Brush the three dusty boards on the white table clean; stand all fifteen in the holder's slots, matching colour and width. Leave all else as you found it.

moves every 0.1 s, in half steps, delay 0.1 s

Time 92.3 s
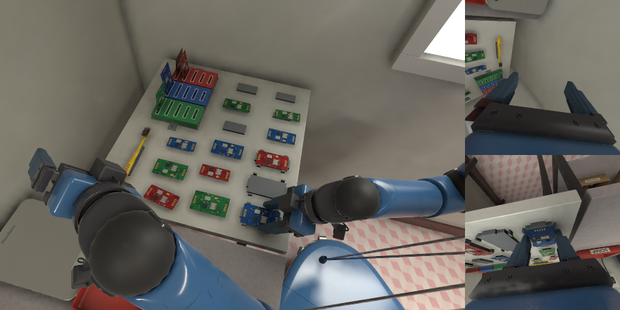C557 R528660306445582514475500403049e635634314 L445597301440548564432427492094e531625239

R488462520491516505500
R477462538483530510500
R463464564468548516500
R448466588457562522500
R441468599449570524500
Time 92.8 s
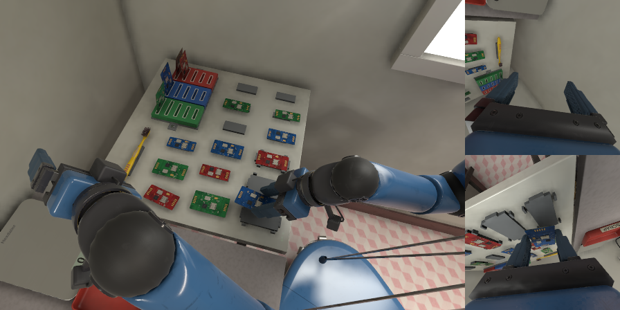C557 R523650314442580515455484412049e630634312 L445597301440548564432427492094e531625239

R438468603446574526500
R438470606444574527500
R439474605444572527500
R439476605441572526500
R438478603439570527500
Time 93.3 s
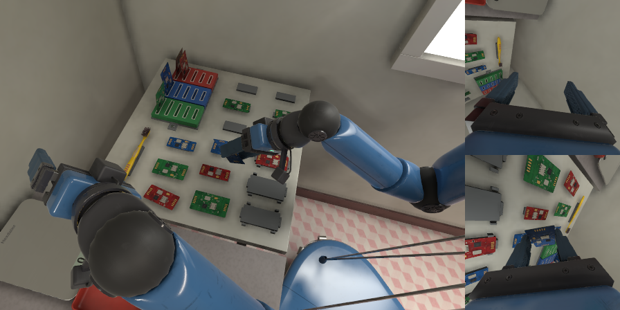C557 R506642343435574517424438479049e614634315 L445597301440548564432427492094e531625239

R437480604438568528500
R438482603436568529500
R439484605436566529500
R438488603434564530500
R438490603432564531500
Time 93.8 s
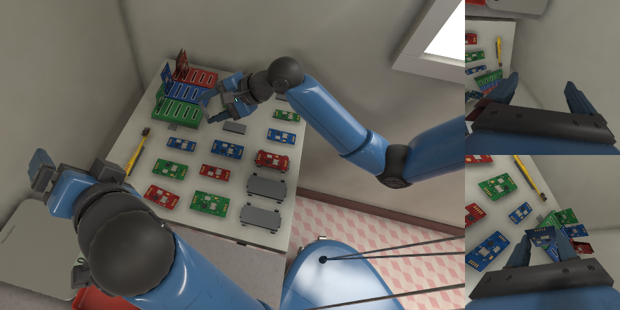C557 R488637372428567518456436562049e596628327 L445597301440548564432427492094e531625239

R438492603433562528500
R443496598435556527500
R447502586439550527500
R462512563454538521500
R476520539473524513500
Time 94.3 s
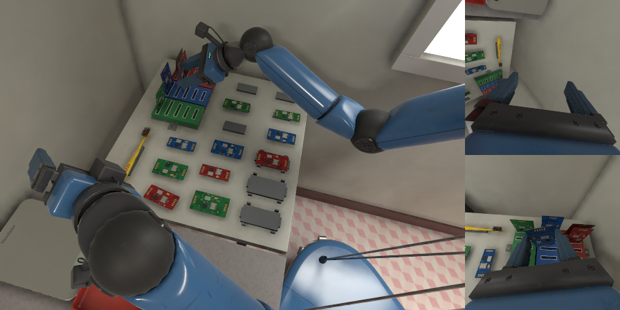C557 R472635399422559520514486598049e582617343 L445597301440548564432427492094e531625239

R489520517487510505500
R497516502
R499510498500500500500
hold
hold
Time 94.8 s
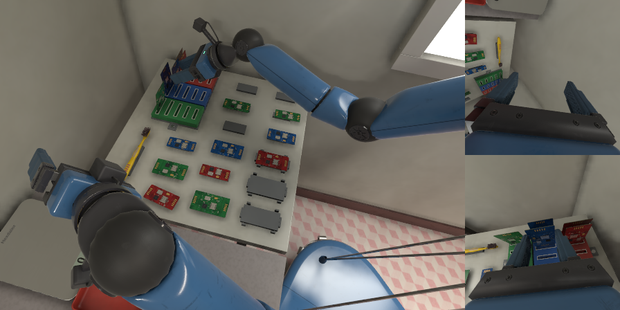C557 R469640405421558521525500597049e580614346 L445597301440548564432427492094e531625239

hold
R501512497501500502500
R501524497501502502500
R499530498
R499528498
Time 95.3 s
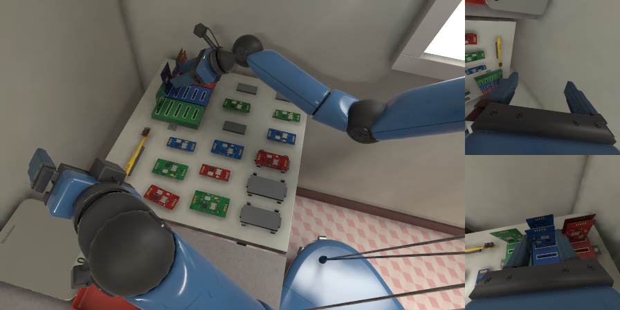C557 R469643404421557521526500597049e580615345 L445597301440548564432427492094e531625239

R500518500
R502508499500500500510
R502502499500500500509
hold
hold
